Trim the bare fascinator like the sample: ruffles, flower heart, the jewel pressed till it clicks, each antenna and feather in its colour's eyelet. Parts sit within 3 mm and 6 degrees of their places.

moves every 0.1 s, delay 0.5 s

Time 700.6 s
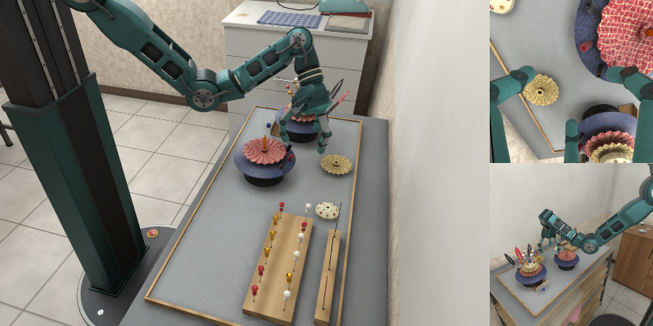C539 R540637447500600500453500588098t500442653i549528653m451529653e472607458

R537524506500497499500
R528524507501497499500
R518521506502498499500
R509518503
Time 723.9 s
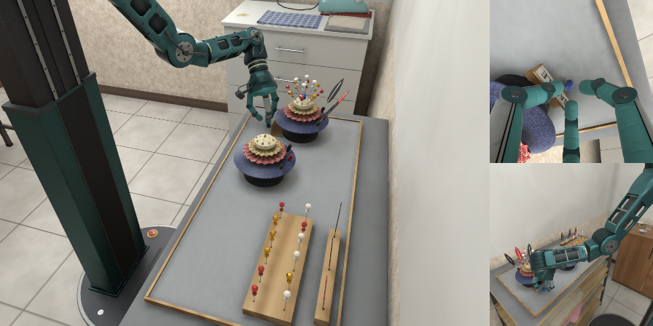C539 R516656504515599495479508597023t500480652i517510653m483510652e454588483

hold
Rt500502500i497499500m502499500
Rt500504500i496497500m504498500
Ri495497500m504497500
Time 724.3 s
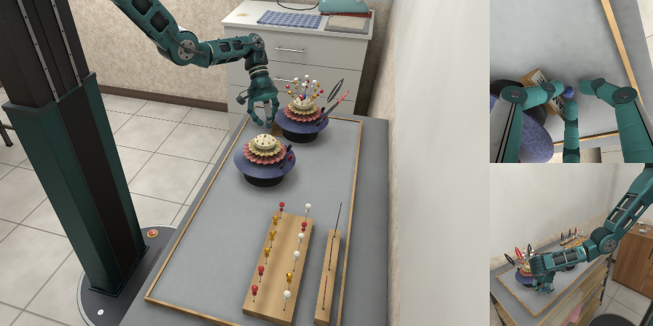C539 R517661504515599495479508597023t500480652i517510653m483510652e455587484

Rt500504501i495497500m505497500
Rt500504501i495497500m505497500
Rt500499500i495497500m501500500
Rt500499499i495497499
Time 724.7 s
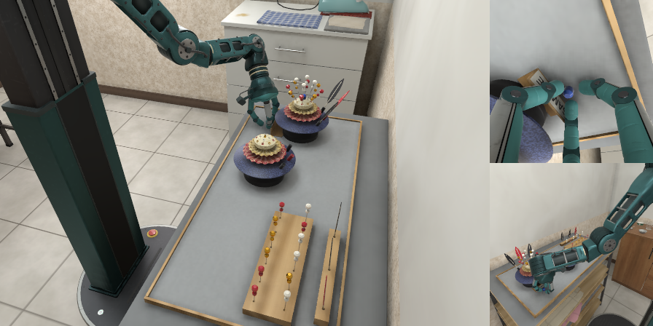C539 R517661504515599495479508597021t500481652i516509653m484509653e455587484

Ri495497500
Rt500503499i498499498m503498498
Rt500505498i496498497m506496497
hold
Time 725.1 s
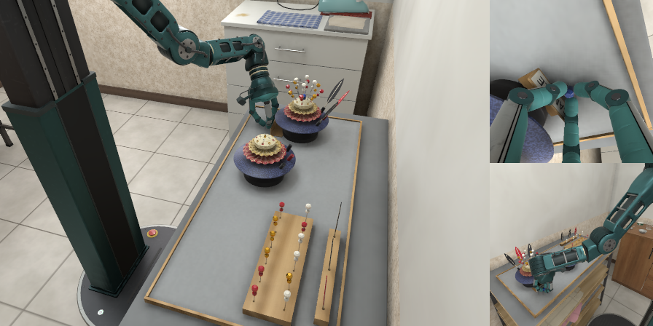C539 R517661504515599495479508597011t500485653i510506653m488507653e455587484

Rt500504499
R499500500
R496500501
R493500502
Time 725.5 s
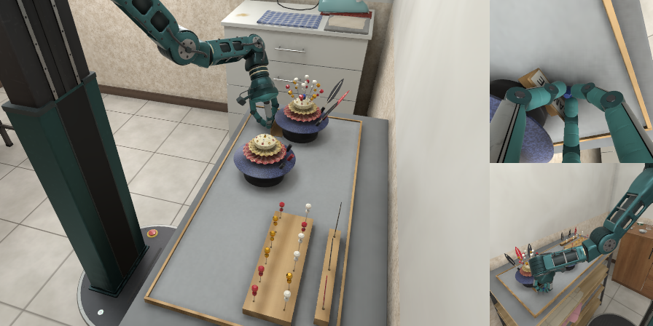C539 R517661504515599495479508597010t500484652i507504652m488507653e455587484

R491500503
R491500503
R494501502
Rt500503498i498499499m504498498
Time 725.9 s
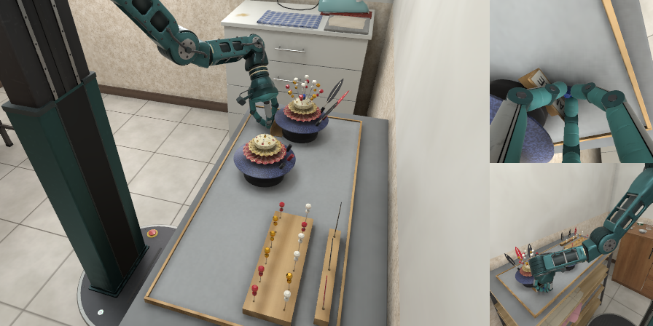C539 R517661504515599495479508597008t500484653i507504652m488507652e455587484

R500500500500500501500t500501500i499500500m501499500
Rt500499500i501500500m499500500
Rt500499500i501501500m499501500
Rt500498500i502501500m498501500
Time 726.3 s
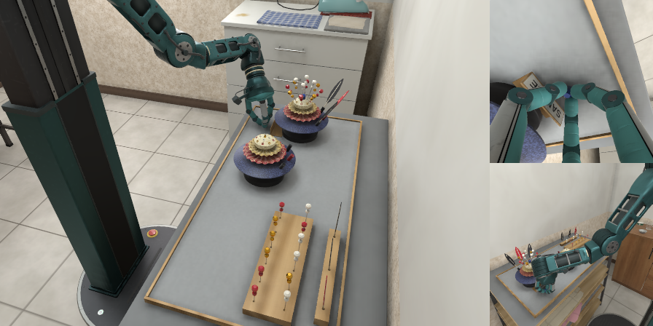C539 R513661505515599495479508597008t500484653i507504652m488507652e453588484

Rt500497500i503502500m498501500
Rt500495500i507504500m496503500
R500500500t500497500i508505501
Rt500499500
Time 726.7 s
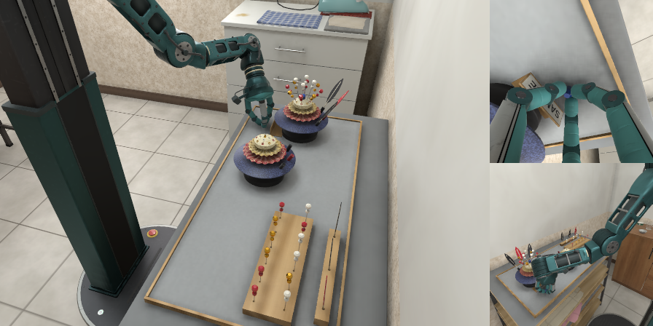C539 R513661505514599495479508597011t500483653i508504652m487507653e453588484

Rt500501500
Ri502501500
hold
hold
hold
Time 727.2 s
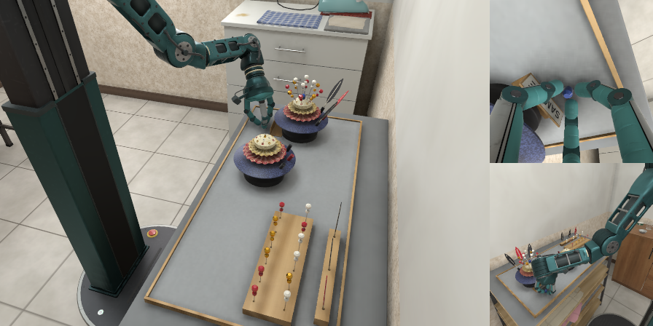C539 R513661505514599495479508597021t500479653i514508652m484509653e453588484

R502501499501500504500
R504501498502500508500
R506501497503500510500
R506501497503500510500
hold
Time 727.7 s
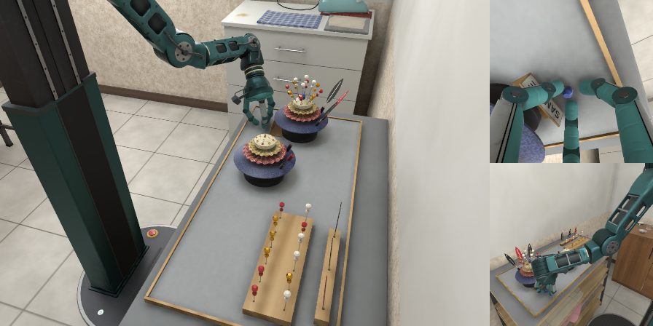C539 R513661505514599495479508597024t500480653i517510652m483510653e453588484

R501500500501500503500
hold
Rt500506500i496498500m505497500
hold
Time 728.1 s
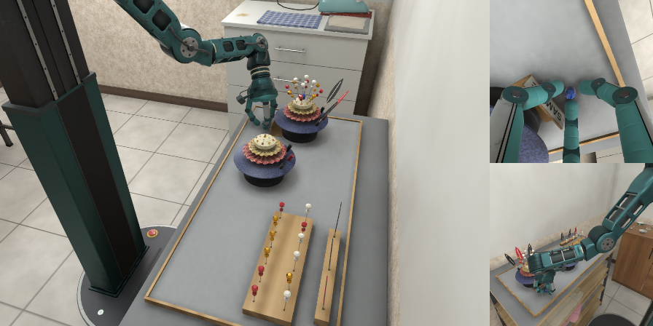C539 R514661505504600498479503598024t500480653i517510652m483510653e457586484

Rt500506500i496497500m505497500
Rt500506500i496497500m505497500
Rt500506500i496497500m505497500
Rt500503498i497498498m504498498
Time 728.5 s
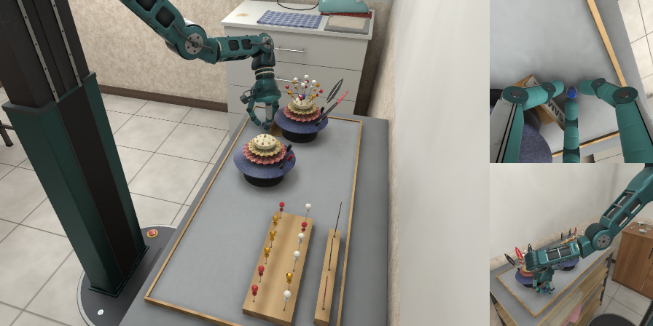C539 R515661505499600500479500598024t500480653i517510652m483510653e460584485

R499501499t500506496i492495495m509495494
Rt500510494i487492492m514492491
Rt500511494i486492492m514492491
hold
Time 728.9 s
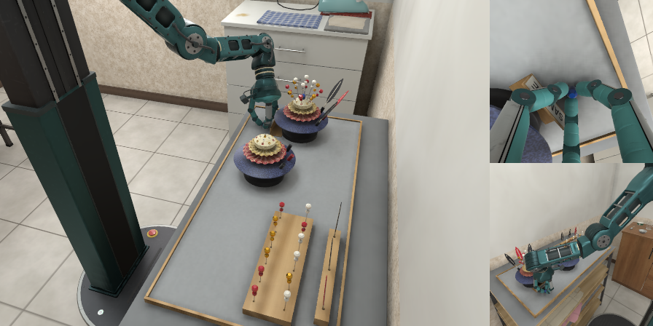C539 R515661505500600500479500598012t500487654i513508653m488507654e460584485

hold
hold
R500491499500499500500i486492492
R500481495500498500500
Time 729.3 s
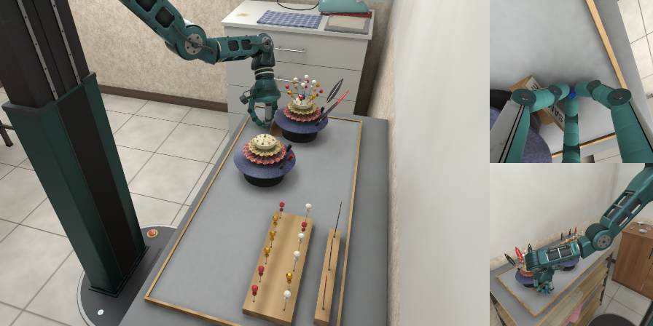C539 R515661504500600500479500598009t500488652i512507652m489506652e460584485

R500473482500494500500
R499470467500491500500
R497469455500489500500
R497469450500488500500
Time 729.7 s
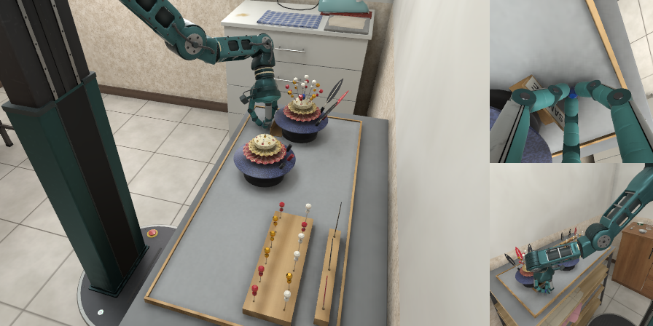C539 R515661504500600500478500598009t500488652i512507652m490506652e460584485

R498471447500488500500
R499472447500489500500
R498474446499491500500
R498475447499492500500
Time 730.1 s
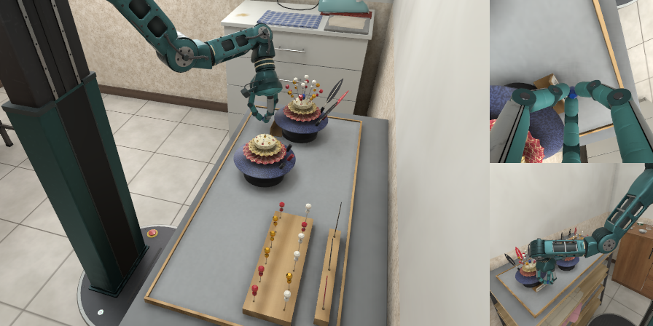C539 R515650496500600500470500595009t500488652i512507652m490506652e455589478

R498476447499494500500m513493493
R498477448499495500500
R498481454
R498486463
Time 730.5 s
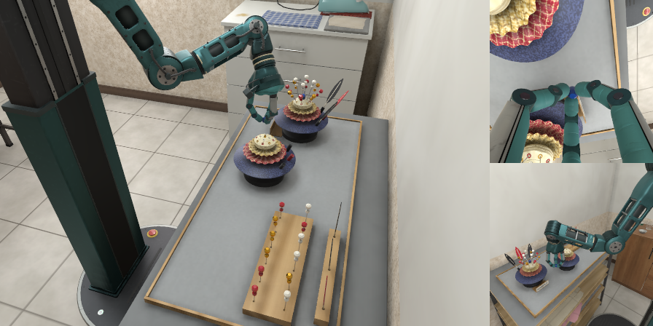C539 R514638475500600501455500589009t500488652i512507652m490506652e447596467

R499494475500499500500
R500501486
R500503495
hold
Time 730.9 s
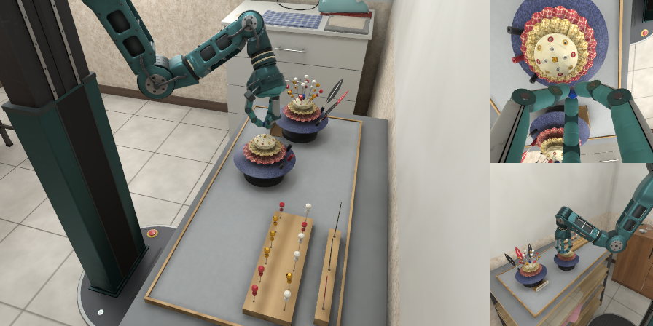C539 R512628453500600500448500585009t500488652i512507652m489506652e444598459

R500500500m513494492
Rm514494492
Rm514494492
R501502500i486492491m513494492
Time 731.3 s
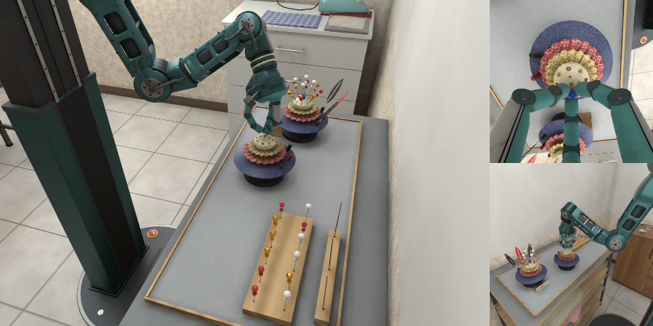C539 R512627444500600500447500585009t500488652i512507652m489506652e443598455

R501504500m513494492
R501505500m513494493
R500505500i487492492m513494493
R500505500m514494493
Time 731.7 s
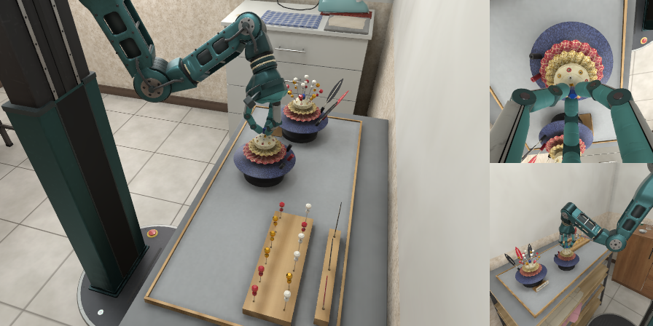C539 R512627444500600500447500585009t500488652i512507652m490506652e443598455

R500504500m514494492
Rm514494492
Rm514494492
Rm514494492
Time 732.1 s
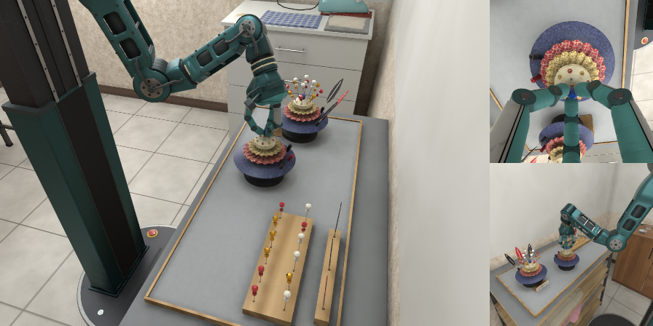C539 R512628444500600500447500585009t500488652i512507652m489506652e443598455

Rm513494493
R500501500t500512493i483490489m517492490
R500502500t500520488i474485481m526487482
R500504500t500524485i470482476m530484476
R500506500m530484476
R500507500i469482475m530485476
R500509500m529485477
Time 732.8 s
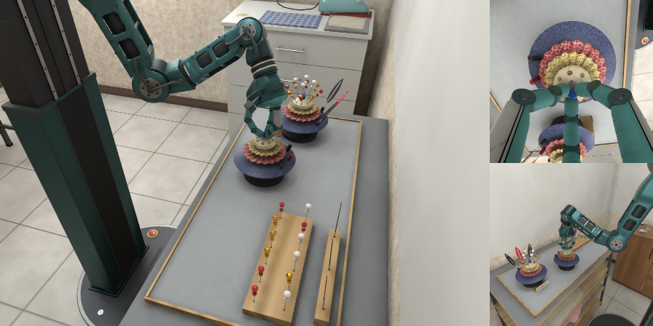C539 R512629444500600500447500585009t500488652i512507652m489506652e442598455

R500510500i470482476m529485478
Rm529485478
Rt500524484i470483477m529483476
hold
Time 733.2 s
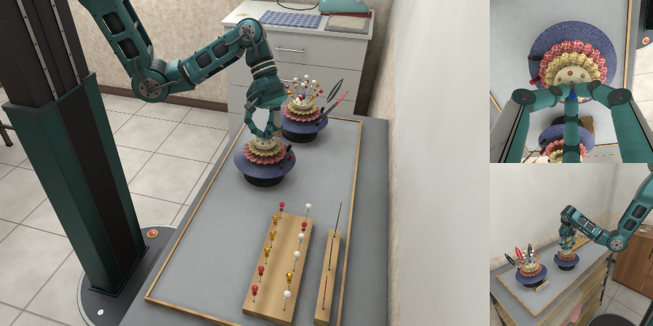C539 R512630444501600500447500585007t500489652i512507651m491505651e442598455

hold
hold
R500504500t500519489i476486484m523487483
R500499500t500513493i483490490m516491490
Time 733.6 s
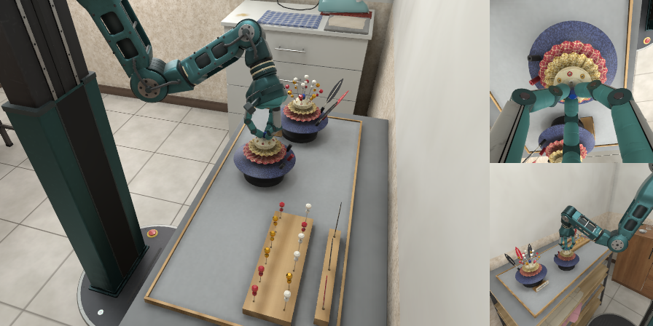C539 R512630444501600500447501585007t500489652i512507651m491505651e442598455

R500497500t500509495i487493493m512493493
R500496500t500507497i490494495m509495495
Rt500505498i492496497m507496497
Rt500504498i494496497m505497497
Rt500504499i495497498m504497498
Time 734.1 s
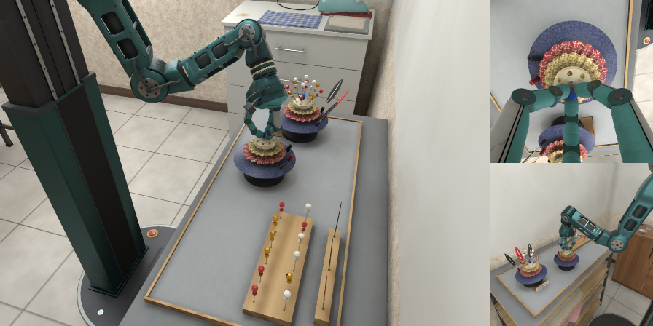C539 R512630444501600500447501585007t500489651i512507651m491505651e442598455

R500498500t500503499i496498498m504498498
R500497500t500502499i497498499m503498499
R500491499t500501499i499499499m501499499
R501485496t500499500i500500499m499500500
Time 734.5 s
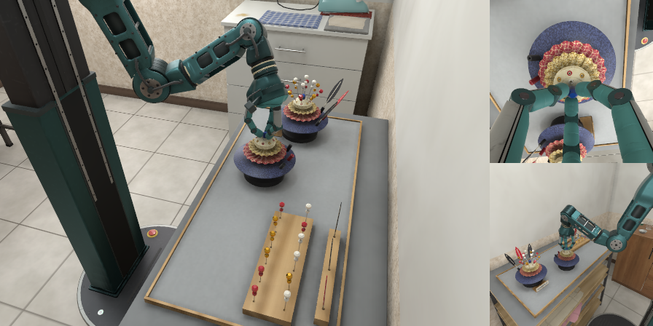C539 R512630444500600500447500585010t500488652i513507652m490506652e442598455

R506483485500498501500t500497500i502501500m497502500
R512484472500496502500t500496500m496502500
R515488459500495503500t500494500i504502500m494503500
R515492451500495503500
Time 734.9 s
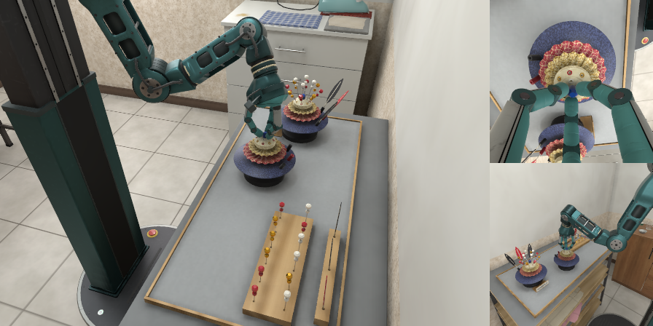C539 R512629444500600500447500585011t500487653i514508653m489506652e443598455

R513500447500495502500i502501500
R510507446500495501500
R505517448501496500500
R502524451501497499500
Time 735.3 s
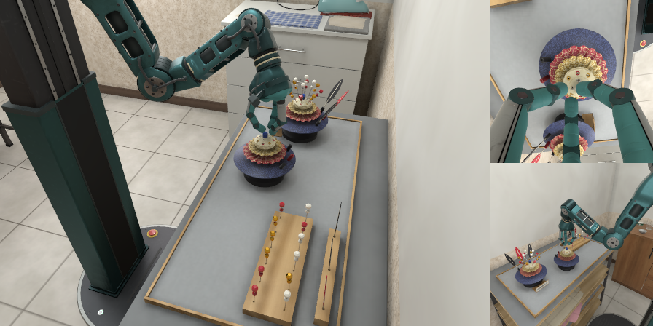C539 R515623438499600500444500583014t500485652i514508652m488507652e447597453

R500533457500498498500
R499539465500499498500
R498540478
R498536489
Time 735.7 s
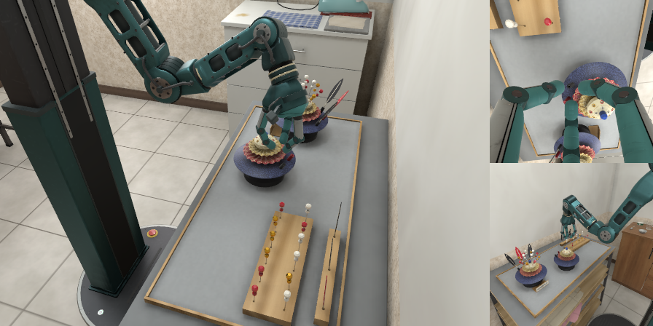C539 R520622417495600500439497579022t500481652i517510652m483510652e454593445

R499528497
R499521500499500499500
R499511501
hold
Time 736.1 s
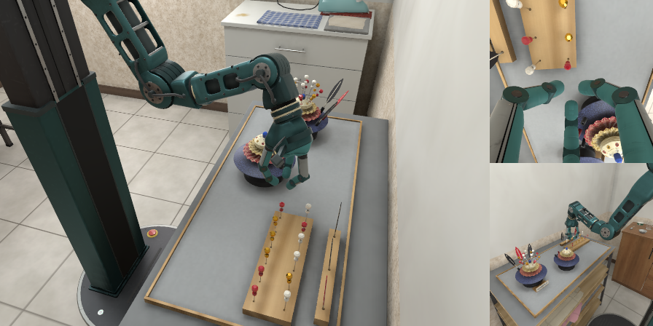C539 R520634399496600502436496577022t500481652i517510652m483510652e453593438

R500500500
hold
Rt500503500i498499500m502499500
R501500501t500505500i496498500m504498500
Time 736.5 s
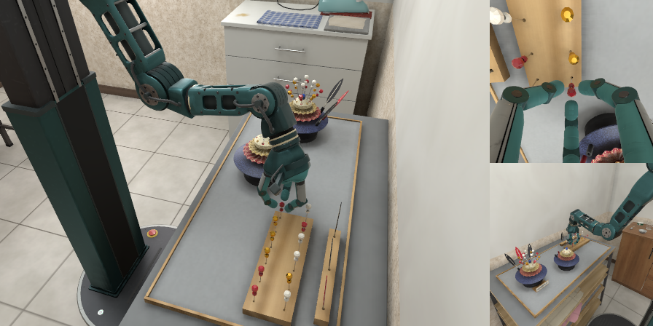C539 R520646396497600502436497577022t500481652i517510652m483510652e451593437

Rt500505500
R501499500t500505500i496498500m504498500
Rt500505500i496498500m504498500
Rt500505500i496498500m504498500
R500498500t500501500i499500500m501500500
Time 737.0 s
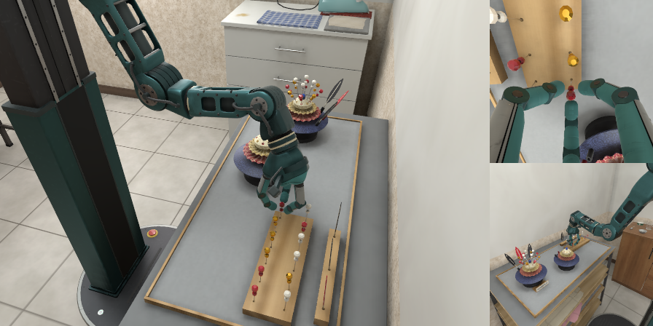C539 R520647396497600501436498577020t500482652i516509652m484509652e450594438

R500490500t500504498i495497497m506497497
R501481501t500508495i489494493m511494493
R503475506499499501500t500511494i486492491m514492491
R504473513498497503500i487493492
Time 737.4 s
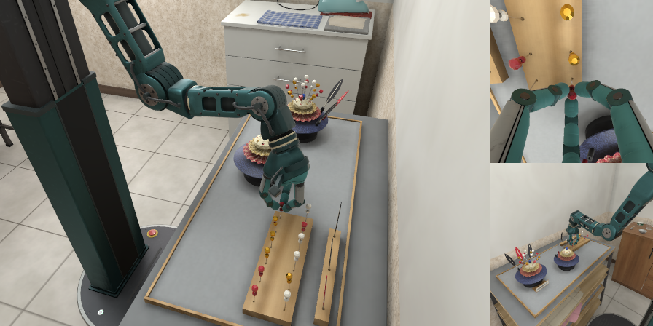C539 R520647396497600501436498577010t500488653i512507653m488507653e451594438

R506471527495494507500t500509495
R508469540492492509500m512493493
R509470549489491510500
R507472553488491510500
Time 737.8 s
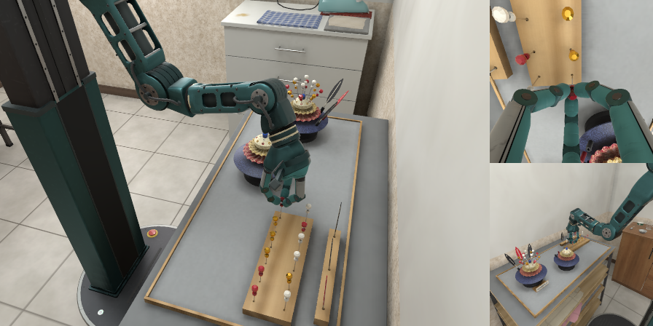C539 R520642397498600501436498577007t500490652i511506652m489506652e451594438

R504475554487491510500
R501478555486491508500
R498483556486492506500
R495486557486493504500
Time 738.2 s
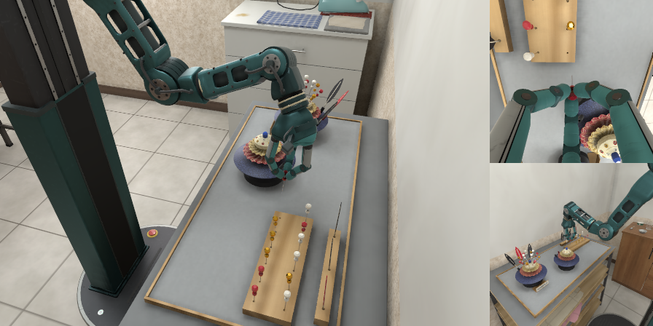C539 R523630408489599492430498571007t500490652i511506652m489506652e455592442

R492490557486493503500
R489495556486493501500
R488501548488495500500
R488505537491496499500
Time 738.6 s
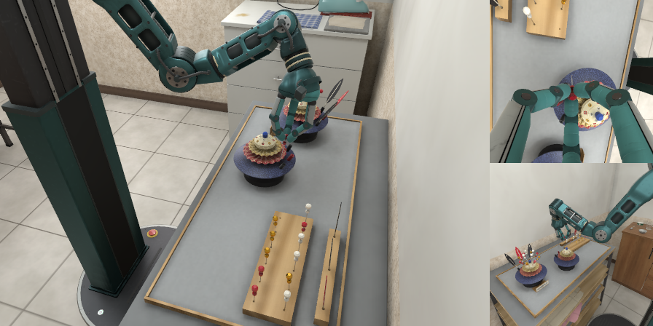C539 R524620430479593471421502562007t500490652i511506652m489506652e460591454

R491508521494498499500
R494509509
R497506501499500500500
hold
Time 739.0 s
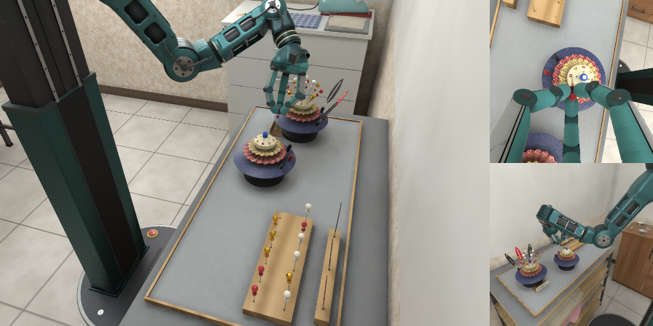C539 R520616453481585451415511552007t500490652i511506652m489506652e459590467

hold
hold
R501502499500500501500
R501505497499500502500
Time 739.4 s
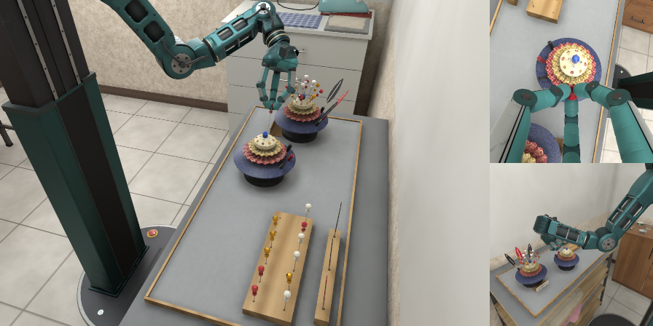C539 R517619460483581444414516549007t500490652i511506652m489506652e455591472

R500506496
R500505496
R499504497
R499504497
R499504497
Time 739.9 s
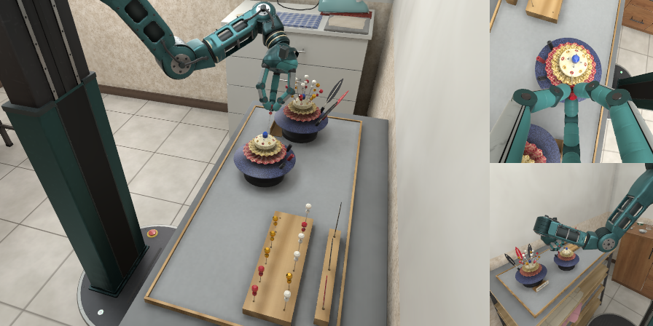C539 R517620460482581443414516549007t500490652i511506652m489506652e455591472

R499503498
R500502499
hold
R500500500
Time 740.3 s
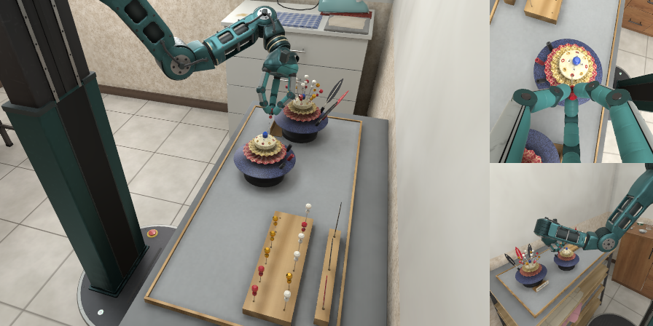C539 R517622459482580443414515549007t500490652i511506652m489506652e454591472

hold
hold
R499502498
R499504497
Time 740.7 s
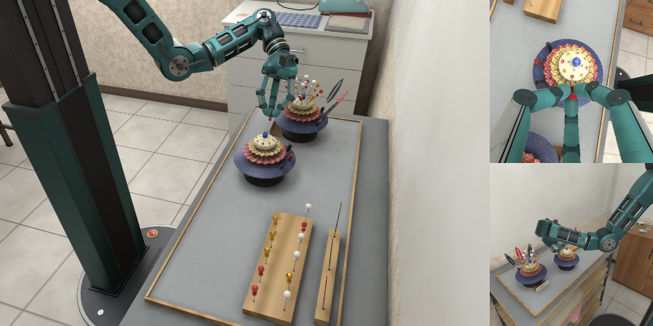C539 R517623458482580443414515549007t500490652i511506652m489506652e454592471

R499505497
R499504497t500507497i490495495m510495495
Rt500502499i497498498m503498498
R500501499t500499500i501500500m499500500
Rt500499500
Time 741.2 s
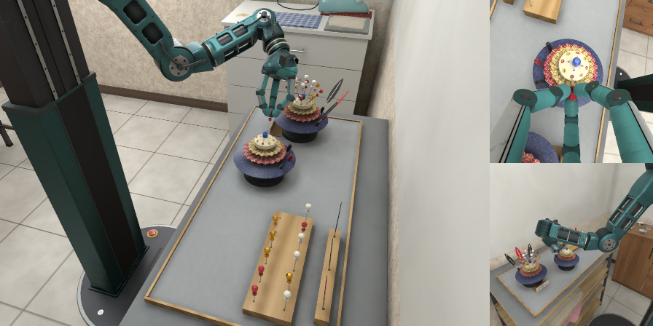C539 R517623458482580443414515549007t500490652i511506652m489506652e454592471

Rt500498500i501501500m499501500
Ri501501500m499501500
hold
hold
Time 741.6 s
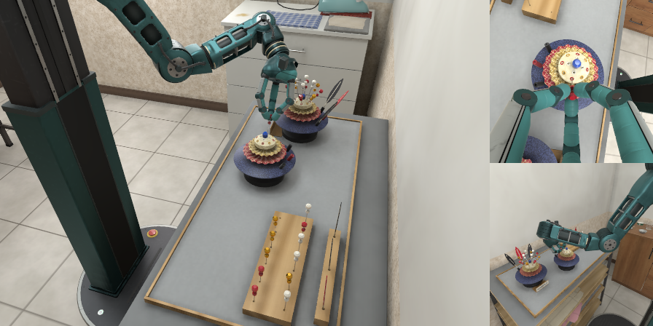C539 R516625456482580443414515549008t500489652i511506652m489506652e453593470

R500499501t500497500i502501500m498501500
R502493505t500495500i503502500m497502500
R504485508t500495500
R507480502502501500500
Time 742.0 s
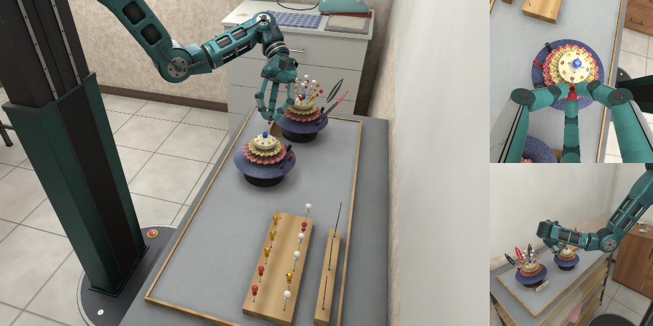C539 R516625456482580443414515549012t500487652i513507652m487507652e453593470

R509479490505502501500
R511482471509503502500
R512486455512504502500
R510491445514505501500
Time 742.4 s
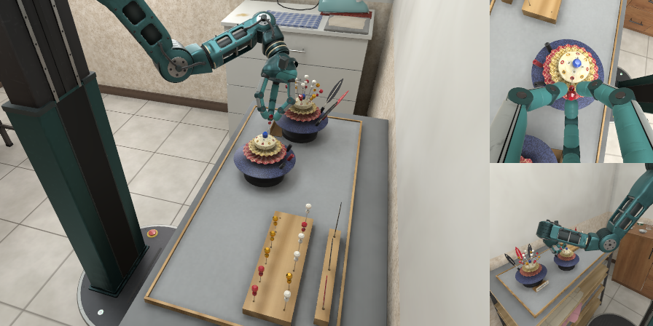C539 R517624457482580443414515549016t500484652i514508652m485508652e453592471

R506496443514506499500
R502501443514506497500
R499504444513506495500
R496507445513506493500
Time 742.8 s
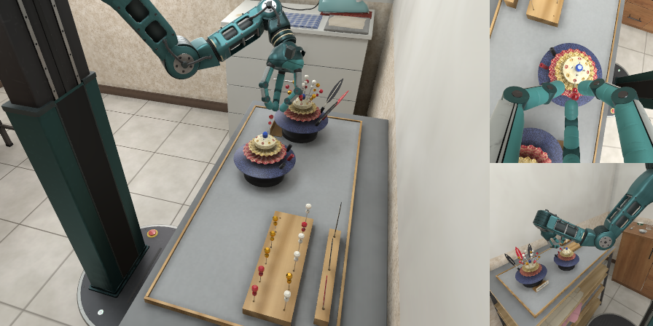C539 R520616454479583449415511551021t500481652i516509652m484509652e458590469

R493510446512507491500i501500500
R491514446511508490500
R490518448510508490500
R489523450509508489500
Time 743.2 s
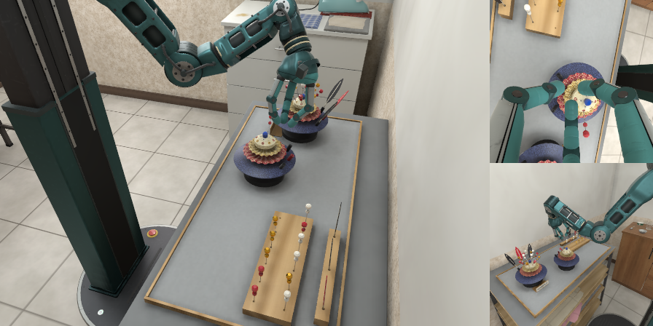C539 R523615432477592468419500559021t500481652i516509652m484509652e462589457

R489528454507508489500
R489534461505507490500
R491540469504506491500
R494540480502504494500
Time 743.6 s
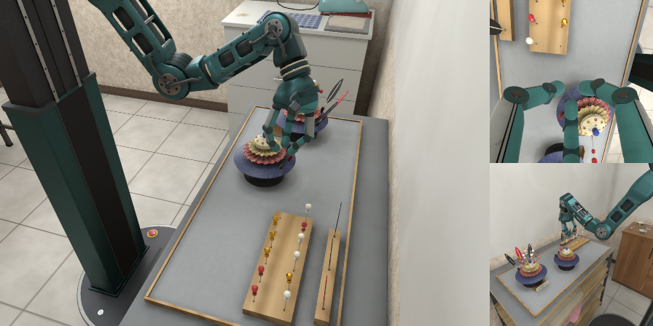C539 R521619410485598487426498567021t500481652i517510652m484509652e458591444

R498536491
R501528498
R501520500
R501510500500500499500
